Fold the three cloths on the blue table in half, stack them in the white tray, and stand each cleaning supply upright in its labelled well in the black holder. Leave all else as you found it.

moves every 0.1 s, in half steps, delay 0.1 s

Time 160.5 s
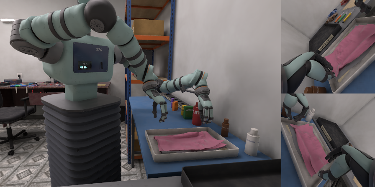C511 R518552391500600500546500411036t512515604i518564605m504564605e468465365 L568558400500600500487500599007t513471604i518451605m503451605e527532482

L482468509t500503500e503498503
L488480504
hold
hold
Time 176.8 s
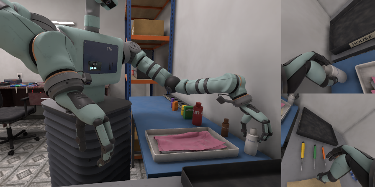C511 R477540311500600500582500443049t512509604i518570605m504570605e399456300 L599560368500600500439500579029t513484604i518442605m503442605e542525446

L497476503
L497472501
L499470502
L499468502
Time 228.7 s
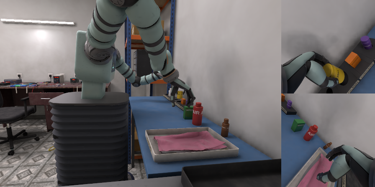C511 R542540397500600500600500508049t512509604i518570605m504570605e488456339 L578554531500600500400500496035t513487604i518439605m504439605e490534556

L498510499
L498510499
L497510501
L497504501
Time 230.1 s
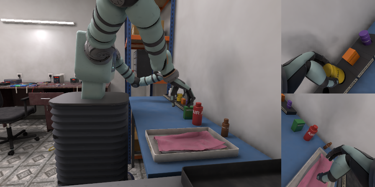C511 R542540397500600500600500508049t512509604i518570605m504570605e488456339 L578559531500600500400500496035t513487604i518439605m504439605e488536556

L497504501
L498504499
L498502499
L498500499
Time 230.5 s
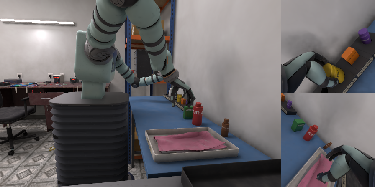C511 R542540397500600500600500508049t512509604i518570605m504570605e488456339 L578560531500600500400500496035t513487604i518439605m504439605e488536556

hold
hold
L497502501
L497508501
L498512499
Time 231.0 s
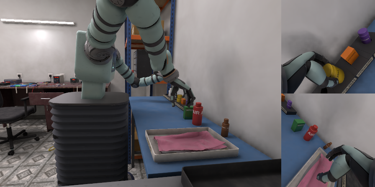C511 R542540397500600500600500508049t512509604i518570605m504570605e488456339 L578561531500600500400500496035t513487604i518439605m504439605e487536556

L498512499
L497508501
L497506501
L497504501
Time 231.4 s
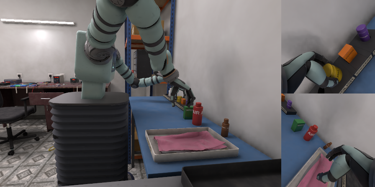C511 R542540397500600500600500508049t512509604i518570605m504570605e488456339 L578564531500600500400500496035t513487604i518439605m504439605e487537556

L497502501
hold
hold
hold
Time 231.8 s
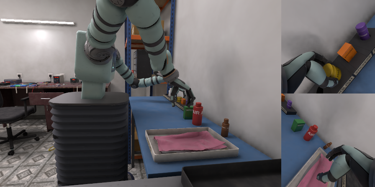C511 R542540397500600500600500508049t512509604i518570605m504570605e488456339 L578565531500600500400500496035t513487604i518439605m504439605e487537556

Lt501492499i500504499m500503499
Lt501500500i500501500m500501500
Lt500501500i500499500m500499500
Lt500501500i500498500m500498500
Lt499501500i500498500m500497500
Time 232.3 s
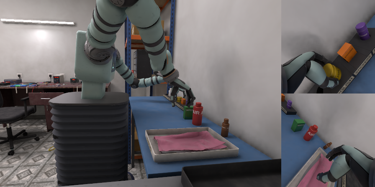C511 R542540397500600500600500508049t512509604i518570605m504570605e488456339 L578565531500600500400500496038t514489605i518438605m504438606e487537556

Lt499502500i500497500m500497500
Lt499508500i500491500m500490500
Lt500507500i500490500
Lt500504500
hold
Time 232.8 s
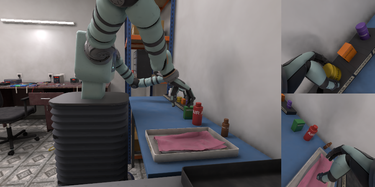C511 R542540397500600500600500508049t512509604i518570605m504570605e488456339 L578565531500600500400500496052t513495605i518430606m504429606e487537556

hold
hold
L498488499
L498478499
L498474499
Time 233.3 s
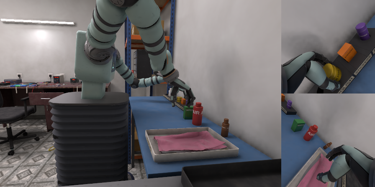C511 R542540397500600500600500508049t512509604i518570605m504570605e488456339 L578564531500600500400500496056t513496605i518427605m504427606e487537556

L497474501
L497474501
L498472499
L500474500
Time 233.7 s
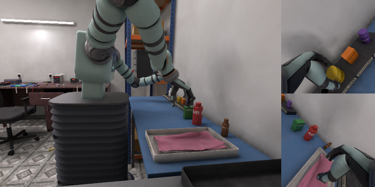C511 R542540397500600500600500508049t512509604i518570605m504570605e488456339 L578559531500600500400500496056t513496605i518427605m504427606e488536556

L497478501
L496480499
L497480495500502500500t500499500
L496482488500508500500
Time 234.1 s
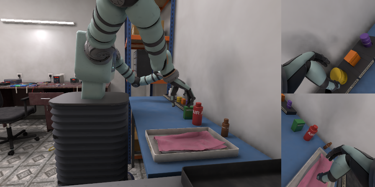C511 R542540397500600500600500508049t512509604i518570605m504570605e488456339 L578555531500600500400500496056t513496605i518427605m504427606e489535557

L494482481500512500500
L490482473500518500500t500499500i499500500
L489482465500522500500
L487484458500526500500t500495500i500503500m500502500
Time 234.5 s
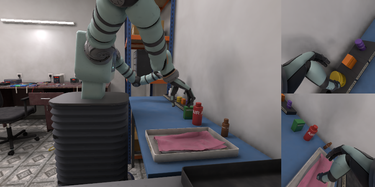C511 R542540397500600500600500508049t512509604i518570605m504570605e488456339 L577551527500600500400500505055t513495605i518427605m504427606e490534556

L486486453499530502500t500498500i500502500m500501500
L486488447499534502500t500496500i500502500m500502500
L487490445500534500500t500499500m500501500
L488492447498532499500t500501500
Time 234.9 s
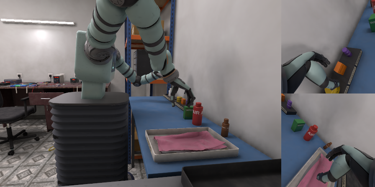C511 R542540397500600500600500508049t512509604i518570605m504570605e488456339 L574549516500600501404500528051t513492605i518429605m504428606e492533555

L490496448498532499500t500501500
L491498446500534500500
L491498444500534500500t500499500
L492496442499534502500t500499500i500501500m500501500
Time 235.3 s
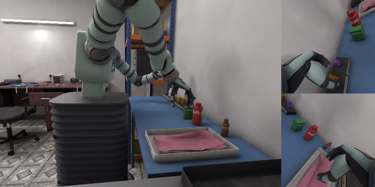C511 R542540397500600500600500508049t512509604i518570605m504570605e488456339 L572548504500600501414500551051t513492605i518429605m504429606e495532552

L492496442499534502500t500499500i501500500
L492498442498534499500i500501500
L494496441498534499500
L496496444500534500500m500501500
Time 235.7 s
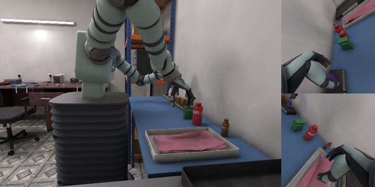C511 R542540397500600500600500508049t512509604i518570605m504570605e488456339 L570548491500600500430500572049t513491605i518429605m504429606e499531547

L496496444500534500500e524494460
L497496446498532499500
L498498451498530499500
L499498453500530500500
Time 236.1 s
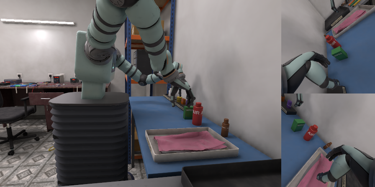C511 R542540397500600500600500508049t512509604i518570605m504570605e488456339 L570548478500600500451500587049t513491605i518430605m504430606e505529539

L498498455500530500500
L499500458500528500500
L501502460500526500500
L499502464498524499500
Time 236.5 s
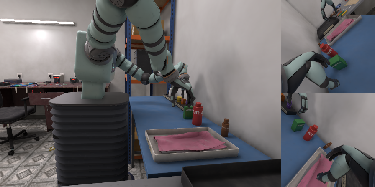C511 R542540397500600500600500508049t512509604i518570605m504570605e488456339 L570549466500600501475499597049t513491605i518430605m504430606e510524529

L498502468498520499500
L499504472500518500500e516478478
L500504475500516500500e515474480
L501508479500512500500e510482476
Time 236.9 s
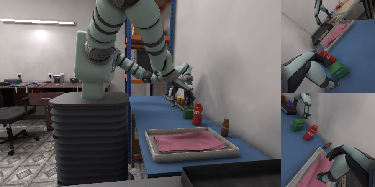C511 R542540397500600500600500508049t512509604i518570605m504570605e488456339 L570551459500600500490500600049t513491605i518430605m504430606e513520524

L500510481500512500500
L499514485498510499500
L497518489499506497500
L497520495
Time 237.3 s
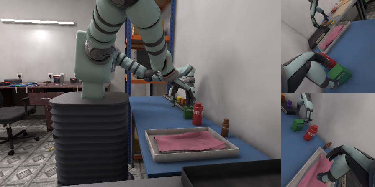C511 R542540397500600500600500508049t512509604i518570605m504570605e488456339 L570553455500600500498500600049t513491605i518430605m504430606e514519520

L498518499500500500500
L497516501
L497514501
L497514503
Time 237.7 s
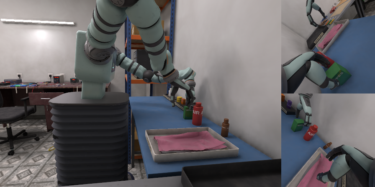C511 R542540397500600500600500508049t512509604i518570605m504570605e488456339 L570558454500600500499500600049t513491605i518430605m504430606e513520518

L497512503
L497506501
hold
hold
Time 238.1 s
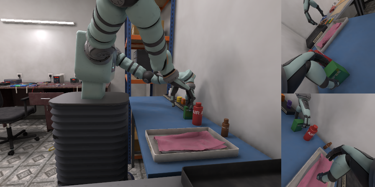C511 R542540397500600500600500508049t512509604i518570605m504570605e488456339 L570561454500600500499500600049t513491605i518430605m504430606e512521517

Lt500498500i500503500m500503500
Lt500495500i500505500m500506500
hold
Lt500495500i500505500m500506500
Lt500496500i500505500m500506500
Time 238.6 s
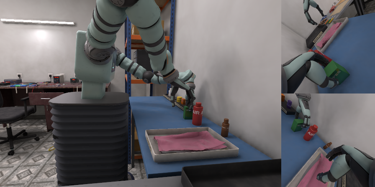C511 R542540397500600500600500508049t512509604i518570605m504570605e488456339 L570561454500600500499500600041t513488605i518434605m504435606e512521517

Lt500496500i500505500m500506500
Lt500496500i500505500m500506500
Lt500496500i500505500m500506500
Lt500495500i500505500m500506500
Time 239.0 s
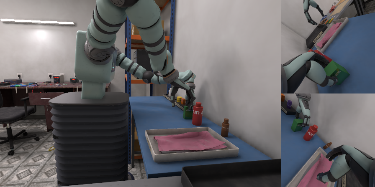C511 R542540397500600500600500508049t512509604i518570605m504570605e488456339 L570561454500600500499500600030t513483605i518440605m504442606e512521517

Lt499500500i500506500m500501499
Lt500499500i500502500m500502499
Lt500494499i500502499m500504499
Lt501488498i500504499m500505499
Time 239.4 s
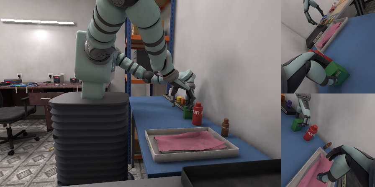C511 R542540397500600500600500508049t512509604i518570605m504570605e488456339 L570561454500600500499500600028t513484605i518444606m504444606e512521517

Lt501486497i500506498m500505498
Lm500505498
Lt500487497i500508498m500506498
hold
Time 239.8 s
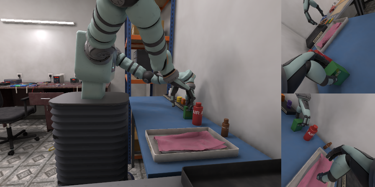C511 R542540397500600500600500508049t512509604i518570605m504570605e488456339 L571561454500600500499500600025t513482605i518444605m503444606e512521517

hold
L497488503
L497480503
L497476503
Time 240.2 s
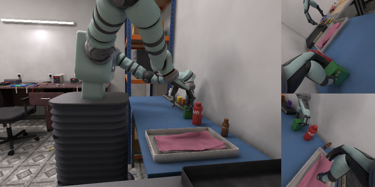C511 R542540397500600500600500508049t512509604i518570605m504570605e488456339 L570560454500600500499500600025t513482605i518444605m503444606e513521518

L497474503
L497472503
L497474503
L498476506
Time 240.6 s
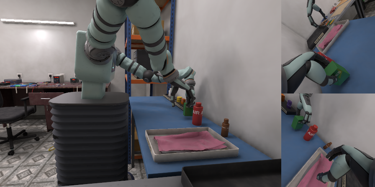C511 R542540397500600500600500508049t512509604i518570605m504570605e488456339 L570556454500600500499500600025t513482605i518444605m503444606e513520519

L497478508
L497480509500498500500
L496480513500496500500
L495480521500492500500
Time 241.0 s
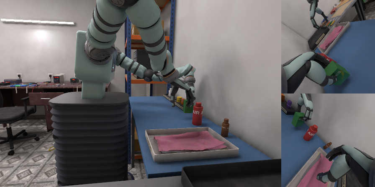C511 R542540397500600500600500508049t512509604i518570605m504570605e488456339 L570552456500600500498500600025t513482605i518444605m503444606e514519521

L494480530500488500500
L492478537500482500500
L492480544500478500500
L493482552500474500500
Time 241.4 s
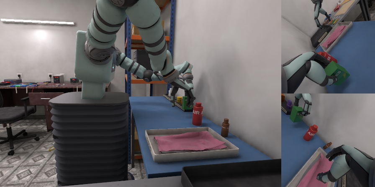C511 R542540397500600500600500508049t512509604i518570605m504570605e488456339 L570547463500600500487500599025t513482605i518444605m503444606e512521530

L493482559500470500500
L492482561500468500500
L492486563499468502500
L491488564499468502500
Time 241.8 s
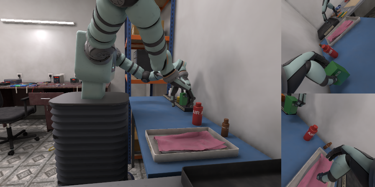C511 R542540397500600500600500508049t512509604i518570605m504570605e488456339 L569544474501600500467500594025t513482605i518444605m503444606e509523540

L494490563500470500500
L495490566500470500500e474510540
L494490568500468500500
L494492570500466500500
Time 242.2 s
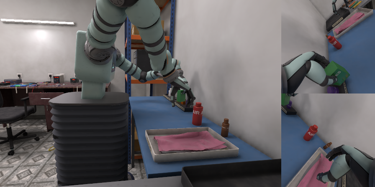C511 R542540397500600500600500508049t512509604i518570605m504570605e488456339 L568542488500600500445500584025t513482605i518444605m503444606e503524550

L495492572500466500500
L497492573500466500500
L497494573502466501500
L496494575502466501500e470502532
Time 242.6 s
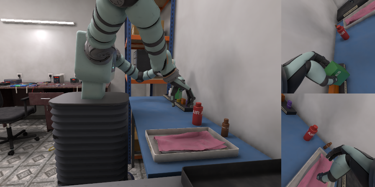C511 R542540397500600500600500508049t512509604i518570605m504570605e488456339 L568541506500600500423500564025t513482605i518444605m503444606e495524563

L495494577500466500500
L498496575500466500500
L500498576500468500500
L500498576500470500500
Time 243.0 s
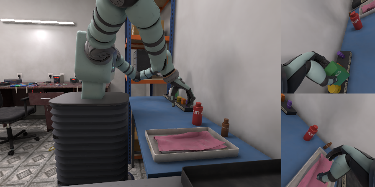C511 R542540397500600500600500508049t512509604i518570605m504570605e488456339 L568541521500600500411500545025t513482605i518444605m503444606e490524568

L502498577502470501500
L504500575503472499500t502487497i499507498e480498515
L505502573501474498500
L504502569500474500500
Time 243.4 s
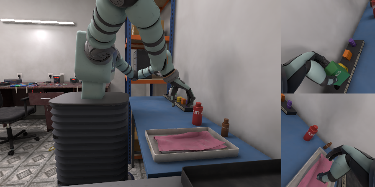C511 R542539397500600500600500508049t512509604i518570605m504570605e488456339 L569541538500600500403500523025t513482605i518444605m503444606e484523574

L504502563502476501500
L504502556502480501500
L506502553501484498500
L506504546501486498500t499488497
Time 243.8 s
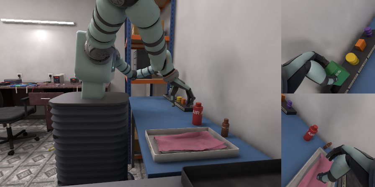C511 R542540397500600500600500508049t512509604i518570605m504570605e488456339 L571543553500600500400500504025t514482605i517444605m503445606e481522577

L505506542500486500500
L504508537500488500500
L505510535502488501500
L505512529503490499500
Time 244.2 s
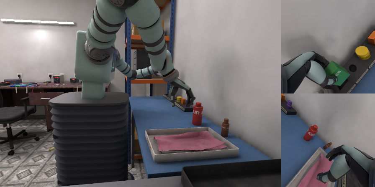C511 R542539397500600500600500508049t512509604i518570605m504570605e488456339 L572545562500600499400500495025t513482604i517444605m503445606e480521578

L505512523501494498500
L503512516500496500500
L499512508500496500500
L499512504
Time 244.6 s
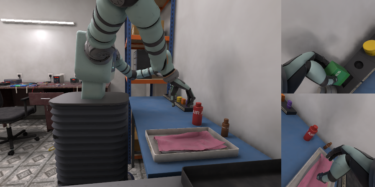C511 R542539397500600500600500508049t512509604i518570605m504570605e488456339 L574548567500600500401500490025t513482604i517444605m503445606e480522577

L497510501
L498504499
hold
hold
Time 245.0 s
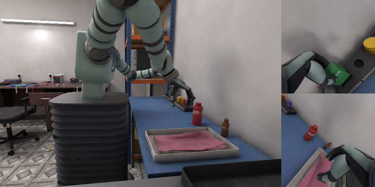C511 R542539397500600500600500508049t512509604i518570605m504570605e488456339 L574551568500600500401500489025t513482604i517444605m503445606e480523577

hold
hold
L496496499
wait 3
L498504499
